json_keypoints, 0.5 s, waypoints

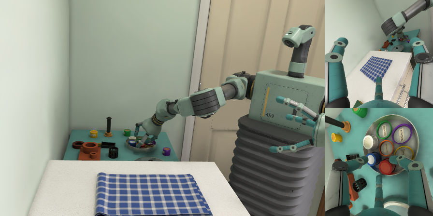R 316 -557 854, 1 -58 -82, -2 82 -58, 58, tips 0 -36 147, 31 18 146, -33 20 147. L 476 118 1184, 5 -100 -8, -100 -4 -3, 142, tips 0 82 147, 71 -41 147, -71 -41 147. Base. Camera 1366 373 1455, -75 -59 -29, -63 77 9
{"right": {"points": [314.8, -488.2, 952.0, 316.7, -589.2, 876.3, 314.9, -525.5, 831.4], "thumb": [0.0, -36.0, 146.6], "index": [31.3, 18.0, 146.4], "middle": [-33.3, 20.0, 147.4]}, "left": {"points": [470.6, 237.3, 1193.9, 395.3, 114.2, 1181.5, 557.2, 121.4, 1186.3], "thumb": [0.0, 82.0, 146.6], "index": [71.1, -41.0, 146.5], "middle": [-71.1, -41.0, 146.5]}, "base": [0.0, 0.0, 0.000]}

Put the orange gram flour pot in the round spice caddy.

{"right": {"points": [385.4, -484.1, 999.9, 407.5, -585.8, 928.8, 395.4, -526.3, 881.6], "thumb": [0.0, -35.6, 146.7], "index": [31.5, 18.3, 146.3], "middle": [-31.7, 18.3, 146.4]}, "left": {"points": [470.4, 236.9, 1194.0, 395.1, 113.8, 1181.5, 557.0, 121.1, 1186.6]}, "base": [-0.2, 0.1, 0.001]}
